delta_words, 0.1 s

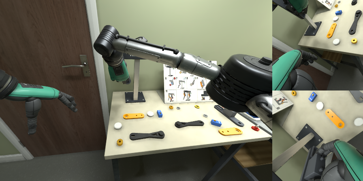R -56 154 478, -9 21 97, 25 95 -18, 46, tips 13 15 124, 24 76 126, 7 77 126, -10 43 56, -22 42 51. L -251 246 238, 0 100 0, -54 0 -84, 96, tips 15 12 123, 21 -106 124, 4 -106 125, -13 -107 122, -28 -104 102. Base. Camera 404, 2 48 87, 100 -4 0

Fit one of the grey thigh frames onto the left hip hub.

R left 1 away 4 close 15t507546484i497475494m499476492r500500500l500500500 L right 0 B500500500
